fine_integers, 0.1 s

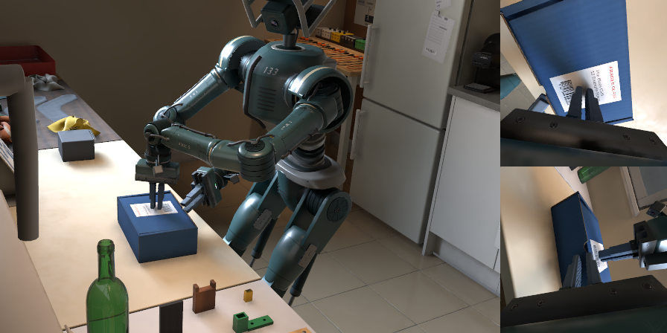R 381 88 831, 86 44 -27, 31 -2 95, 11. L 469 85 851, 2 -1 -100, 83 -56 2, 8. Base. Camera 1021 1513 1602, -47 -80 -38, -87 48 6
38056,8791,83130,12653,17358,14446,1115,46896,8472,85099,27571,14730,266,776,0,0,0

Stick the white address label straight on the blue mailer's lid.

38216,8804,83059,12670,17356,14423,1114,44456,8703,84602,27670,14757,27,862,1,-3,0
